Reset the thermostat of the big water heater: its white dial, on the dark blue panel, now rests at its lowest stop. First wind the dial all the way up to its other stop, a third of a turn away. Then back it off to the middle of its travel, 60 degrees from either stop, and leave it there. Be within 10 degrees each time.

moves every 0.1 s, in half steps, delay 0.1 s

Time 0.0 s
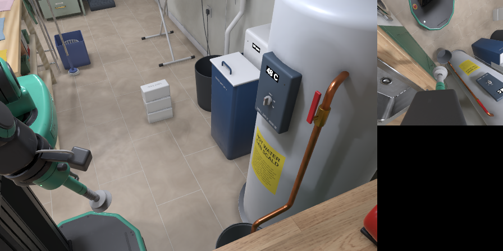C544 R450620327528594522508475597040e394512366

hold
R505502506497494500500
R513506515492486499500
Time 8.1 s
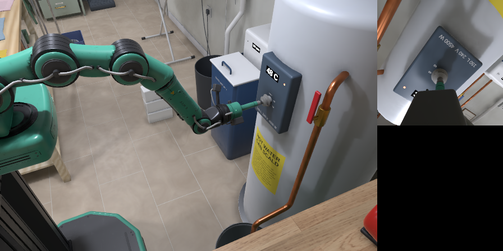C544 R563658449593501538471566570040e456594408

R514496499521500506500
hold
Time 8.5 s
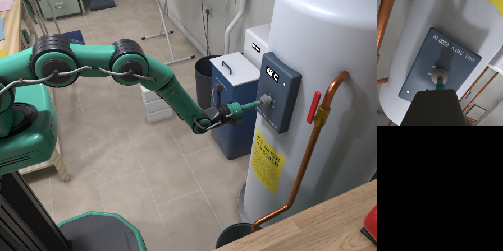C544 R563659449593500538468556577040e456594408

R513494500459500482500
R514494501438500471500
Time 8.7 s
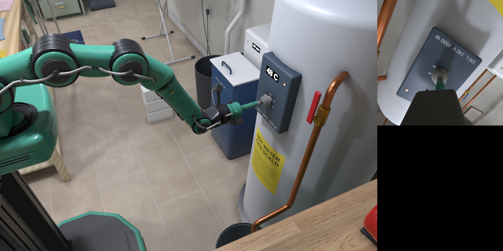C544 R563659449593501538471564571040e456594408

R514494501422500465500
R514494501418500463500
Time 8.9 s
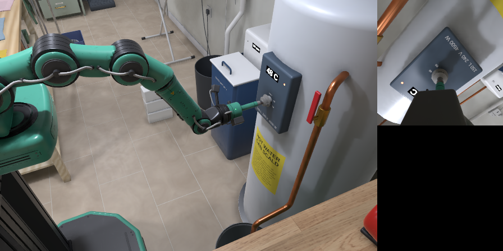C544 R563659449593500538479583551040e456594408

R514494501420498465500
R514492501432498470500
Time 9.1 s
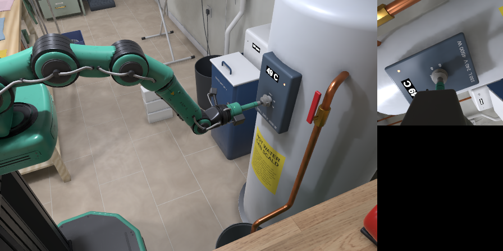C544 R563659448593500538490597524040e456595408

R514492501447500476500
R514492501470500486500
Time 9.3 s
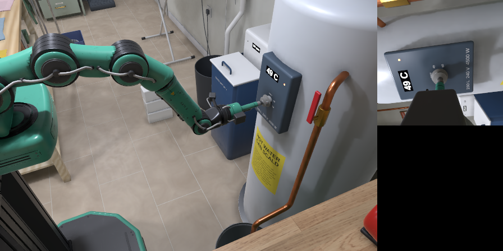C544 R563659448592501538499600500040e456594408

hold
hold
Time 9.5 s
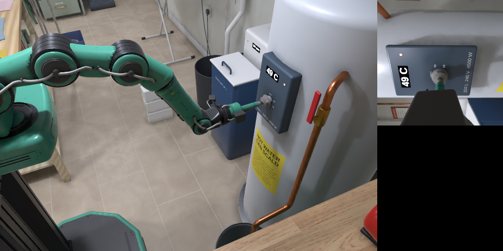C544 R563659448592501538503600491040e456594408

R496494495
R476496486
